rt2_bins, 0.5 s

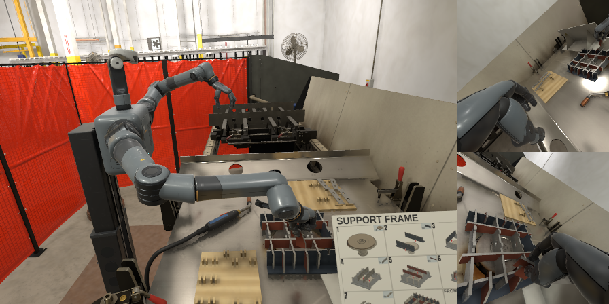R 637 -476 169, 11 6 -99, 81 57 13, 0, tips 22 41 122, 25 59 123, 6 44 74, -13 40 66. L 515 240 485, 0 -1 -100, -92 39 0, 45, tips 17 -16 123, 26 -78 125, 6 -77 125, -15 -78 121. Base. Camera 315 -1128 714, 14 93 -34, 98 -17 -5

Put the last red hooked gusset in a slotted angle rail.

0 163 120 127 130 125 57 255 128 128 128 128 128 128 128 128 128 128 128 128 128 128 128 128 128 128 136 128 128 128 128 128 128 128 128 128 128 128 128 128 128 128
